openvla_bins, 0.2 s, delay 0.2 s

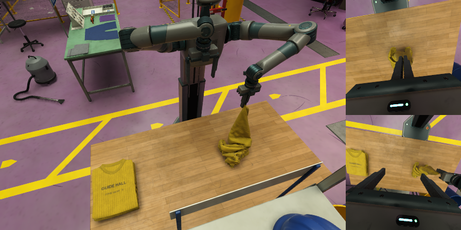R 145 -197 968, 4 65 76, 96 -23 15, 128. L 458 -64 1206, 4 66 75, 96 -24 15, 5. Base. Camera 1248, -4 -66 -75

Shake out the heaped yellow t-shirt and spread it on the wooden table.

125 133 130 131 136 121 255 128 120 115 122 130 131 0 128 128 128
